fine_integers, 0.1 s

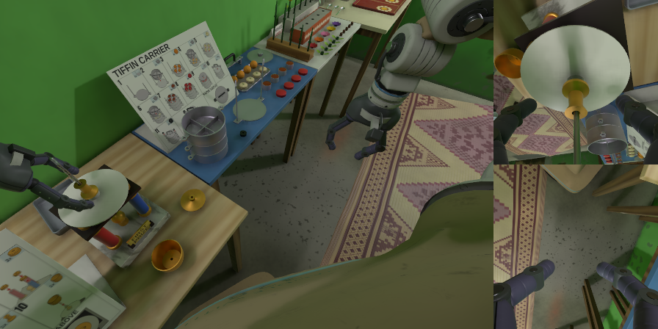R 270 -403 221, 6 7 -100, 79 61 9, 45, tips 0 -31 146, 0 31 147. L 453 155 230, 6 -36 -93, 98 18 0, 85, tips 0 51 146, 0 -51 146. Base. Camera 85 -36 625, 52 -28 -81, -48 -88 0
26982,-40324,22080,13682,27999,1332,4493,0,-3096,14597,0,3057,14696,45261,15462,22992,18149,21757,-3496,8547,0,5149,14577,0,-5059,14649,0,0,0

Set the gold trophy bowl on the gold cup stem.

26975,-40322,22086,13681,27997,1337,4514,0,-3086,14598,0,3065,14689,44245,16212,24771,18194,21843,-3528,8600,0,5163,14546,0,-5096,14615,-2,2,1
